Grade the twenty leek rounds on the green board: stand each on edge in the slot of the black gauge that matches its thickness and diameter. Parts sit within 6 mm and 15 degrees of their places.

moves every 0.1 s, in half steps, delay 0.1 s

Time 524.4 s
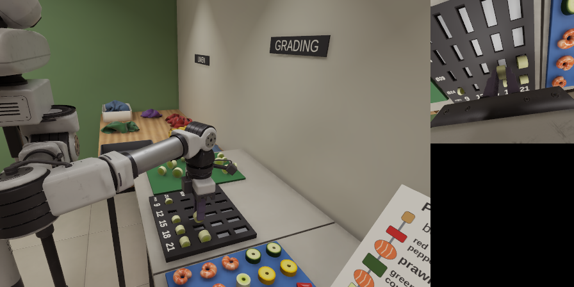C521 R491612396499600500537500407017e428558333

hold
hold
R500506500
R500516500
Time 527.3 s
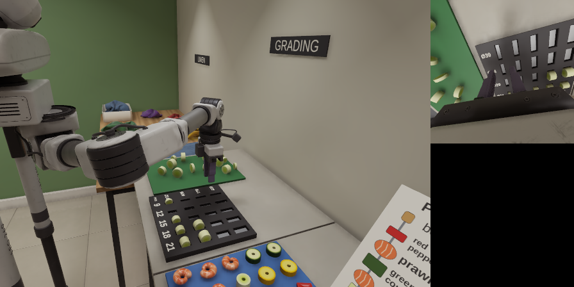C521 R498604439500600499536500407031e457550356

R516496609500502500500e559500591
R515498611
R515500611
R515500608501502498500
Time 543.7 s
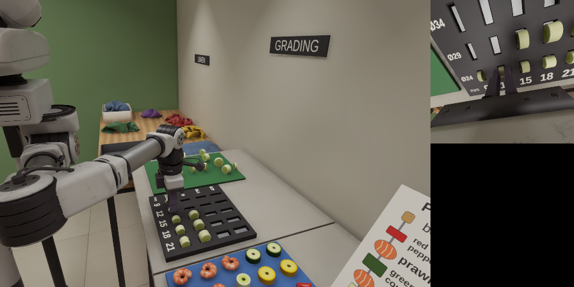C521 R470619413500600500537500407011e429561333

hold
hold
hold
R500500500500500500511
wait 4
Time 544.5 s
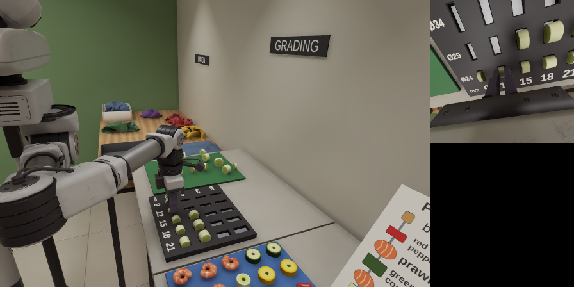C521 R470619413500600500537500407016e429561333

hold
R500492500
R500480500
R506466509500496500500
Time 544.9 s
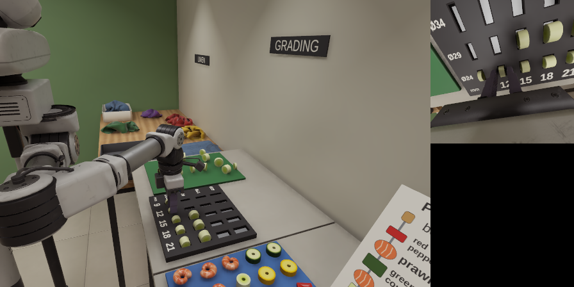C521 R470618413500600500537500407022e429561333

R516458524500488500500
R532458546500474500500
R548464570499462502500
R559472587500454500503
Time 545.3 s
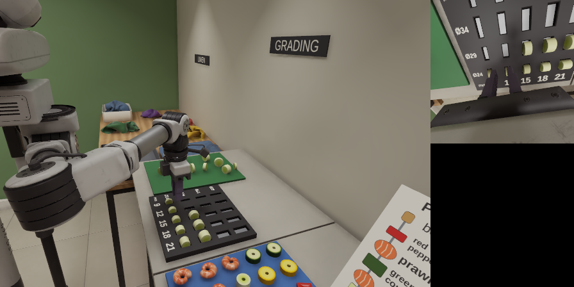C521 R475610420500600500548500412022e435557337

R563478591500452500500
R565484593500450500500
R566488594500450500500
R566492594501450498500
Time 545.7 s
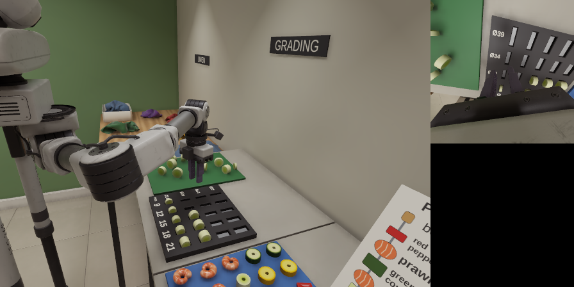C521 R488605439499600500576501434025e455554353

R565494593501450498500
R564496594501450498500
R565498595501450498500
R566500594501450498500
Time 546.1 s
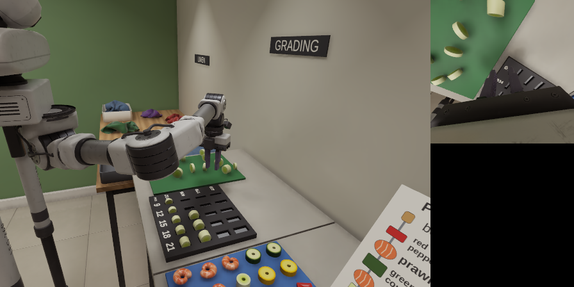C521 R501604458499600499594500465025e469554372

R566504594501450498500
R567508592501450498500
R566512591501450498500
R558516581501456498500
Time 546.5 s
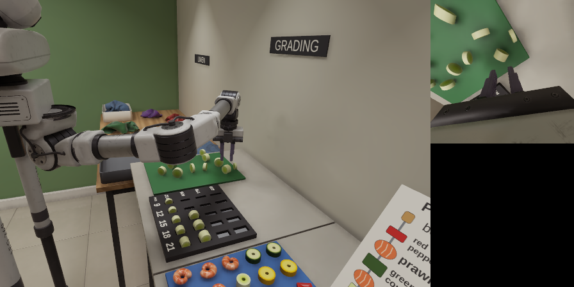C521 R515605477499600499600501501025e477556394

R545520564501466498500
R529520540501478498500
R517516518501490498500
R508510505501496498500
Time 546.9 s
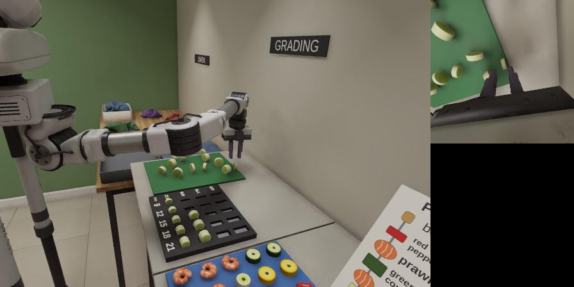C521 R523609489500600499597500523025e480558411

hold
R500502500500500500500
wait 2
R499512497
R499526497
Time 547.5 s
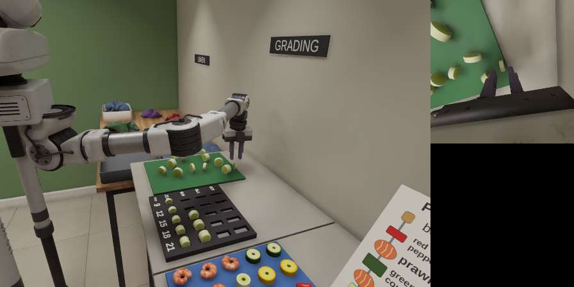C521 R524610490500600500597500524025e480559412

R500534500
R499532502
R499526502
R501516498500500500483
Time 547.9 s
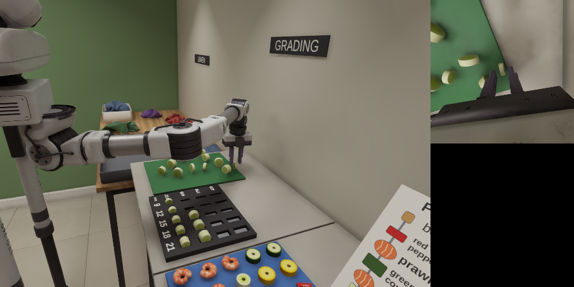C521 R524616489500600500597500523025e480562411

R501508498
R500506500
hold
hold
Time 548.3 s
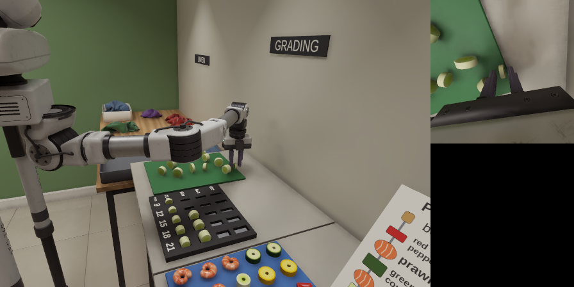C521 R524618489500600500597500523025e480563411

hold
hold
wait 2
R500486500
R499470497
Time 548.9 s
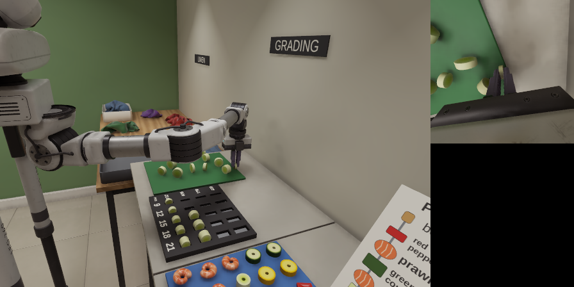C521 R524618489500600500597500523008e480563411

R490454486500508500500e498484485
R477448469500520500500
R460452444500538500500
R445462425500550500500
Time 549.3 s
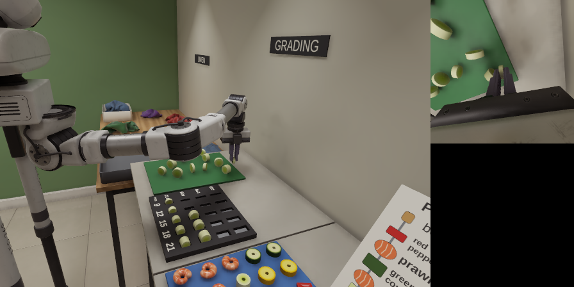C521 R520609485500600500599500514008e480560407

R435472415499558502500
R433482411499560502500
R433490411499560502500
R433496411499560502500
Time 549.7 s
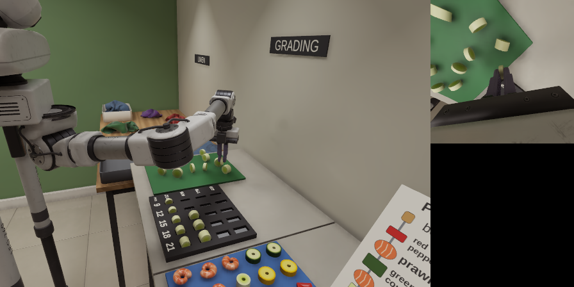C521 R507603468500600500596500473008e475555388

R433498411499562502500
R431502410499562502500
R431508410502560501500
R433514411502560501500e434506409
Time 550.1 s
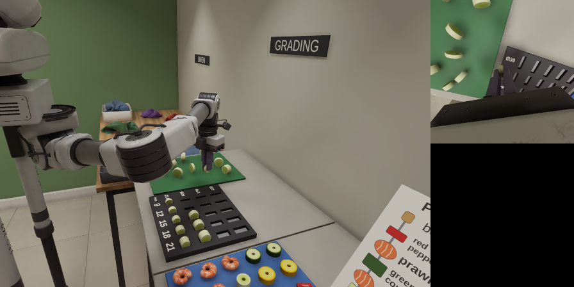C521 R493603450500600500576500435008e466553368

R435522415499560502500
R441530421499556502500
R456536439499540502500
R472536461501524503500
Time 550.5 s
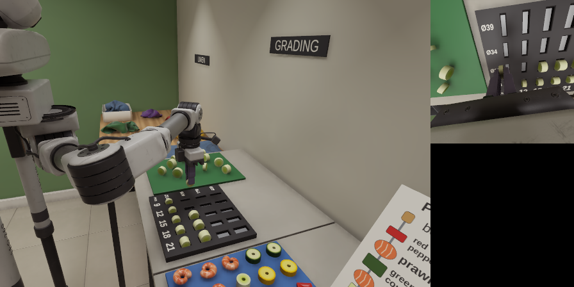C521 R480608433500600500544500410008e452554350

R487528483499512502500
R496518495
R500508500
hold
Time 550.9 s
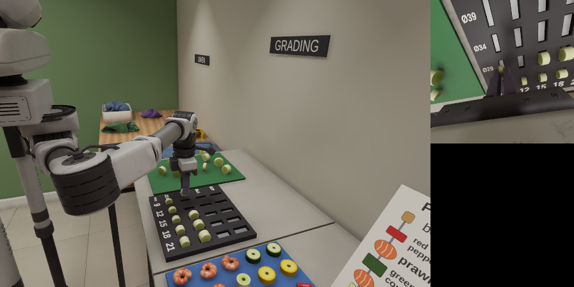C521 R478613429500600500537500407008e447556345

hold
hold
R500506500
R500514500502500501500
R499522502
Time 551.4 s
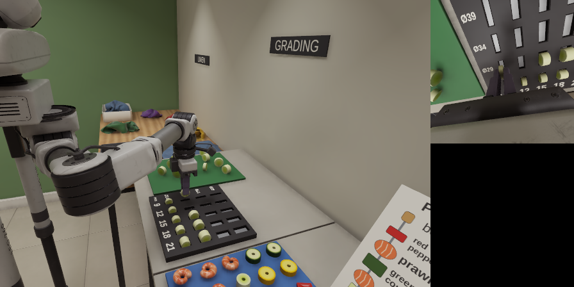C521 R478614429500600500537500407008e447556345

R500524500
R500520500
R500514500
hold
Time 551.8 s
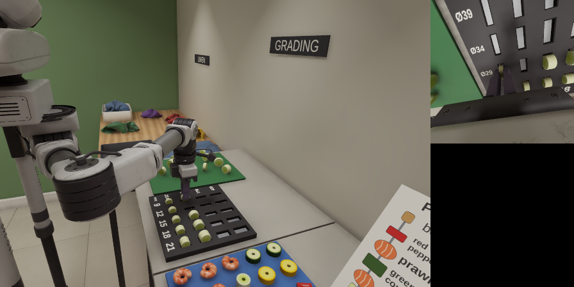C521 R478618429499600501537501407008e447559345

hold
hold
R500500500501500498511
hold
R500500500500500500500
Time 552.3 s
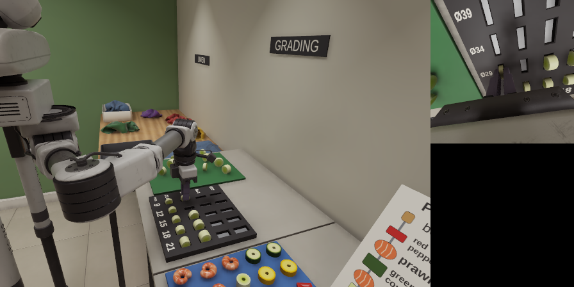C521 R478619429499600501537501407008e447559345

hold
hold
hold
R500492500
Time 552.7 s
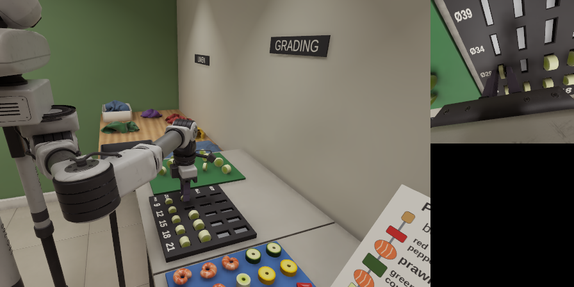C521 R478619429499600501537501407019e447559345

R500480500
R506466506500504500500
R513456517500512500500
R527452540500524500518
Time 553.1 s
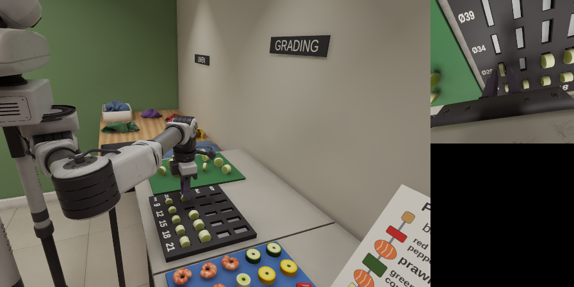C521 R478615430500600501536501407019e447557345

R543458563500538500500
R556468580500548500500
R559478587500554500500e565476585
R561486588500554500500e559480587
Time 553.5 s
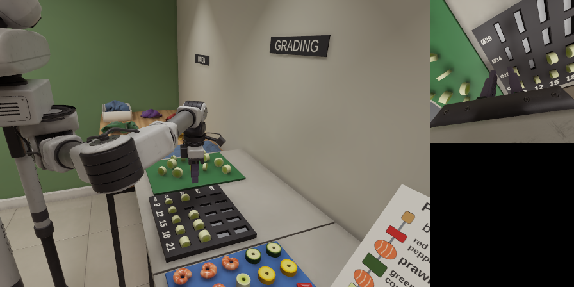C521 R487606441500600501513501401032e457550356

R561490588498554499500e554484591
R561494588498554499500
R560500589501554498500
R561506588501554498500
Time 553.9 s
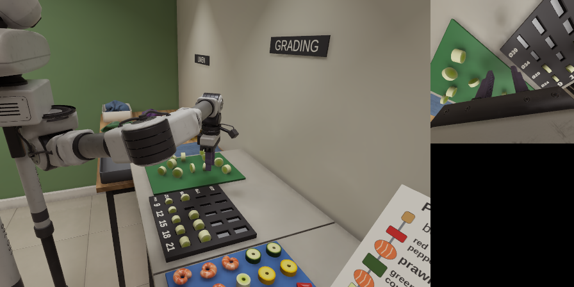C521 R499604459499600500474499404037e468547375

R561512583498554499500
R551518572498546499500
R538522552501532498500
R523522531501520498500
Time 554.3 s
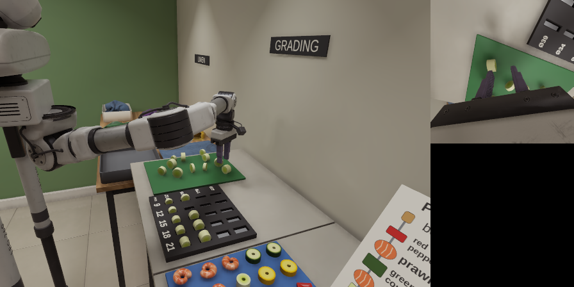C521 R511606477499600499440499420037e475546395

R511516512
R504510505
hold
hold
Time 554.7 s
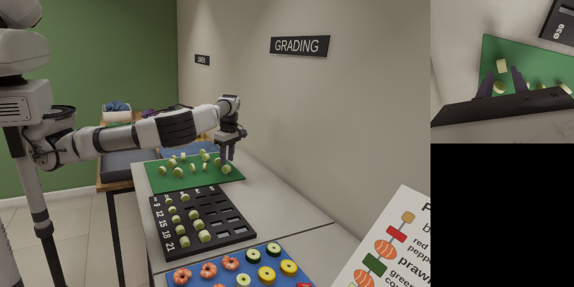C521 R514610481500600499433499425037e477548400

hold
R498512499
R498526499
R501534498
R503532499
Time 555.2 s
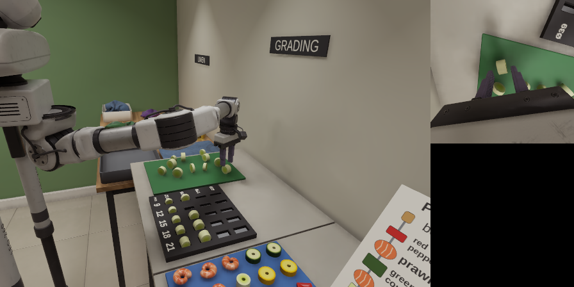C521 R514612481500600499434499425037e477550399

R500524500
R497516501500500500481
R500510500
R500506500
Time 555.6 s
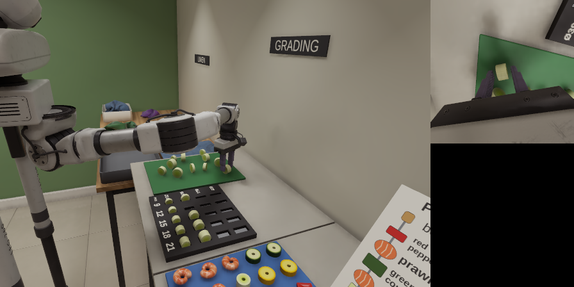C521 R514617481500600499434499425037e477552399

hold
hold
hold
hold
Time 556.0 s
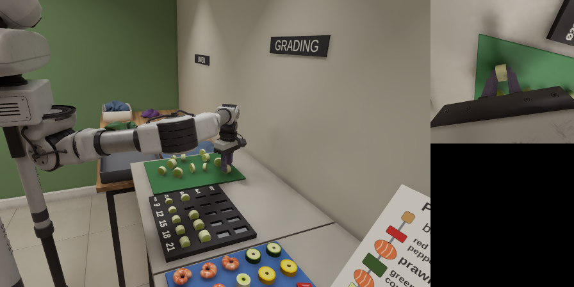C521 R514618481500600499434499425021e478552399

hold
R500500500500500500497
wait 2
R501486498
R500472493500498500500
R499458468500490500500
R495454440500480500500
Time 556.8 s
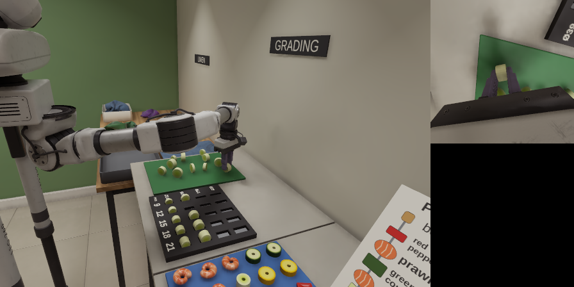C521 R514615480500600499434500425020e477551399

R495458414500470500500
R494468400502464501500
R494478393502462501500e465502405
R494482390500462500500
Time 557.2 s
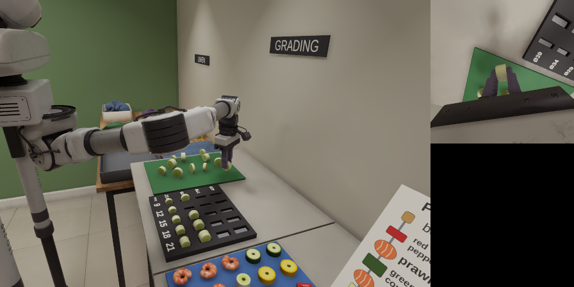C521 R513607464500600500450500414020e472547384

R494488390500462500500
R494492390499462502500
R494494390499462502500
R494498390500460500500
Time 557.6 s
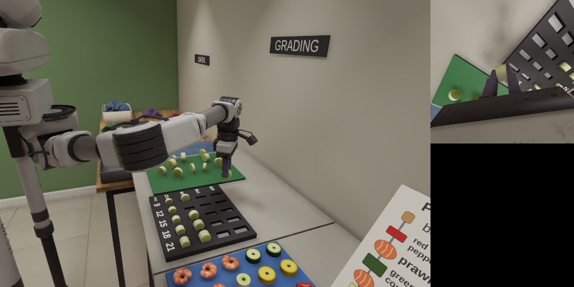C521 R512604441500600501475501403020e463548365

R494500390500460500500
R494504390499460502500
R494508390497462501500
R494512390500462500500
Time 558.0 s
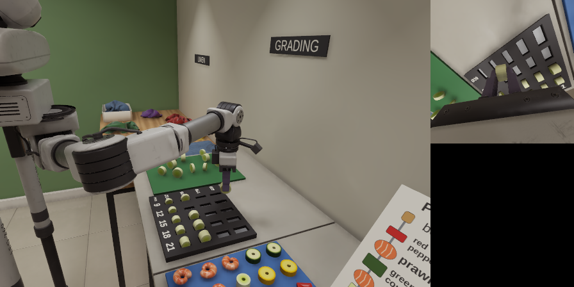C521 R510604418500600501503501400020e451550350

R494516393500462500500
R494524400500464500500
R496530424500472500500
R498534451500482500500
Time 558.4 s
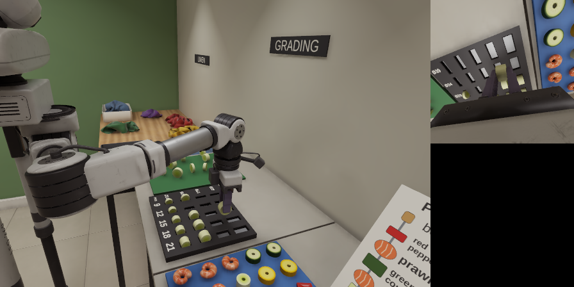C521 R509608396500600501530501405020e439555340

R499526478
R500516493
R500508500
hold
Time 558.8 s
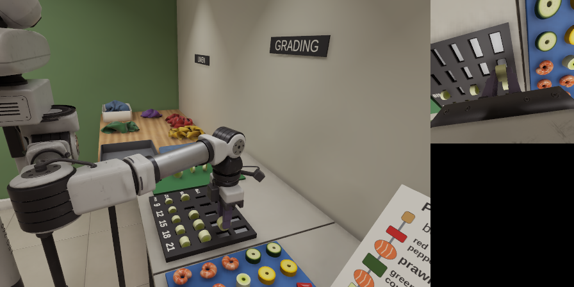C521 R508613390500600501537501407020e435558337

hold
hold
R502506501
R502512501498500499500
R500520500
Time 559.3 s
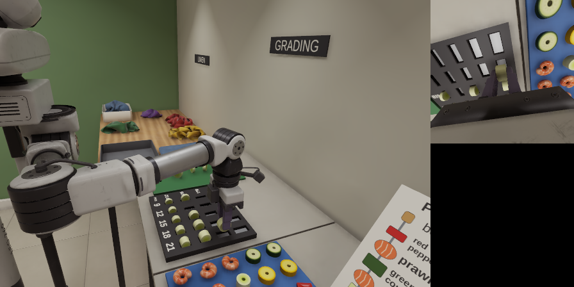C521 R508614390500600500537501407020e436558337

R499524502
R500522500
R500514500
R500506500
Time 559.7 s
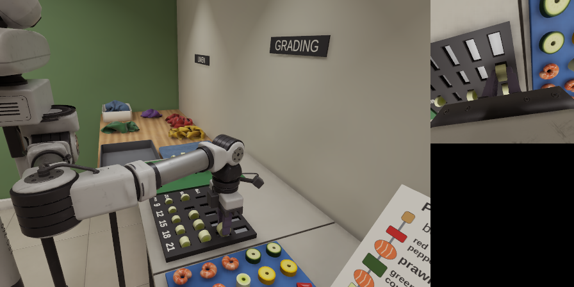C521 R508618390500600500537500407020e436560337

hold
hold
R500500500499500502511
hold
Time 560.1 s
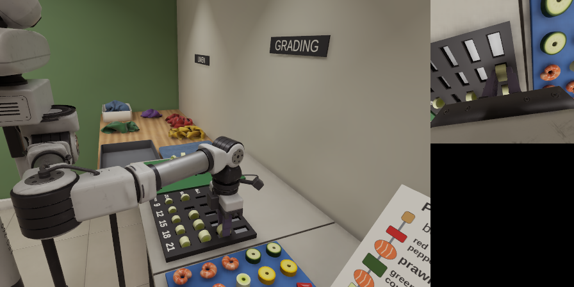C521 R508619390500600500537500407020e436561337

R500500500500500500500
hold
R500492500e500504500
R500478500
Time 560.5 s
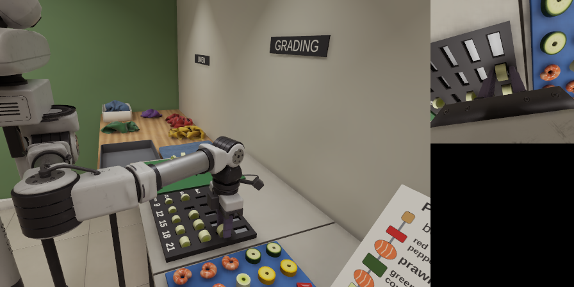C521 R508619390500600500537500407031e436561337

R499464502
R498452503
R496450521500506500503
R493456552500516500500
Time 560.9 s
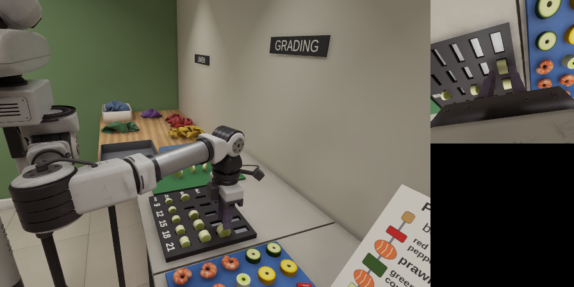C521 R508611390500600500537500407031e436558337

R489468581500524500500
R487476600500530500500
R484484608500532500500
R485488611500532500500
